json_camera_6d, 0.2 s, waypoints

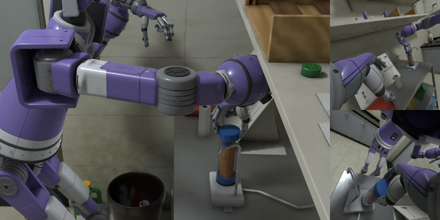R 181 59 1294, 1 87 50, -90 -21 37, 51, tips 15 14 125, 24 80 125, 7 80 125, -10 43 55. L -27 -247 1648, 19 98 3, -80 14 58, 81, tips 15 1 124, 24 -95 126, 6 -95 125, -10 -41 66. Base. Camera 890, 0 -87 -49
{"right": {"position": [0.181, 0.059, 1.294], "rotation": [-0.428, 0.454, -0.781, -0.904, -0.208, 0.375], "gripper": 0.051, "thumb": [0.015, 0.014, 0.125], "index": [0.024, 0.080, 0.125], "middle": [0.007, 0.080, 0.125], "ring": [-0.010, 0.043, 0.055]}, "left": {"position": [-0.027, -0.247, 1.648], "rotation": [-0.564, 0.135, -0.814, -0.802, 0.143, 0.580], "gripper": 0.081, "thumb": [0.015, 0.001, 0.124], "index": [0.024, -0.095, 0.126], "middle": [0.006, -0.095, 0.125], "ring": [-0.010, -0.041, 0.066]}, "base": [0.000, 0.000, 0.000]}

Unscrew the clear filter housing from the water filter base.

{"right": {"position": [0.181, 0.058, 1.293], "rotation": [-0.053, 0.492, -0.869, -0.999, -0.027, 0.045], "gripper": 0.036, "thumb": [0.016, 0.035, 0.121], "index": [0.023, 0.068, 0.124], "middle": [0.006, 0.068, 0.123], "ring": [-0.010, 0.043, 0.056]}, "left": {"position": [-0.027, -0.247, 1.647], "rotation": [-0.564, 0.134, -0.815, -0.802, 0.144, 0.580], "gripper": 0.081, "thumb": [0.015, 0.002, 0.125], "index": [0.024, -0.095, 0.126], "middle": [0.006, -0.095, 0.125], "ring": [-0.010, -0.041, 0.066]}, "base": [0.000, 0.000, 0.000]}
